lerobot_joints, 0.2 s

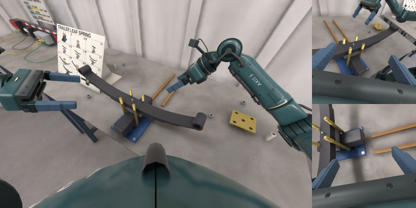R joints 54 36 -41 103 -98 80 -8, 501 -82 173, 18 65 -74, 87 -46 -19, 110. L joints 6 43 25 126 -69 85 -33, 362 231 258, 30 -89 -34, -94 -33 4, 110. Torso joints 407. Base. Head 0 48. Camera 108 0 483, 67 0 -74, 0 -100 0
{"right_j1.pos": 53.6, "right_j2.pos": 36.0, "right_j3.pos": -40.6, "right_j4.pos": 102.6, "right_j5.pos": -97.7, "right_j6.pos": 80.1, "right_j7.pos": -7.6, "right_grip.pos": 100, "left_j1.pos": 5.9, "left_j2.pos": 42.6, "left_j3.pos": 25.5, "left_j4.pos": 126.3, "left_j5.pos": -68.9, "left_j6.pos": 85.5, "left_j7.pos": -32.8, "left_grip.pos": 100, "t1.pos": 406.6, "forward.pos": 0.0, "left.pos": 0.0, "turn_left.pos": 0.0, "pan.pos": -0.1, "tilt.pos": 48.0}

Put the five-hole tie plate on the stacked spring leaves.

{"right_j1.pos": 43.6, "right_j2.pos": 41.0, "right_j3.pos": -29.8, "right_j4.pos": 102.9, "right_j5.pos": -98.2, "right_j6.pos": 83.6, "right_j7.pos": -16.0, "right_grip.pos": 100, "left_j1.pos": 5.9, "left_j2.pos": 42.6, "left_j3.pos": 25.5, "left_j4.pos": 126.3, "left_j5.pos": -68.9, "left_j6.pos": 85.5, "left_j7.pos": -32.8, "left_grip.pos": 100, "t1.pos": 406.5, "forward.pos": -0.1, "left.pos": 0.0, "turn_left.pos": 0.0, "pan.pos": -0.1, "tilt.pos": 47.9}
